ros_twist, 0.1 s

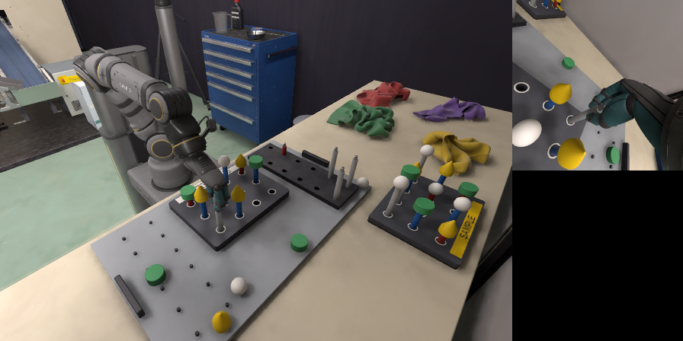R 451 -78 117, 0 0 -100, 100 -9 0, 8, tips 13 29 105, 20 49 105, 5 49 105. Base. Camera 799 -297 514, -57 55 -61, 70 71 -1

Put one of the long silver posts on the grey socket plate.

twist: {linear: {x: -0.001, y: -0.002, z: -0.018}, angular: {x: 0.00, y: 0.00, z: 0.00}}
gripper: {position: 0.000}
thumb: {thumb_x: 0.000, thumb_y: 0.000, thumb_z: 0.000}
index: {index_x: 0.000, index_y: 0.000, index_z: 0.000}
middle: {middle_x: 0.000, middle_y: 0.000, middle_z: 0.000}
cmd_vel: {linear: {x: 0.000, y: 0.000}, angular: {z: 0.00}}
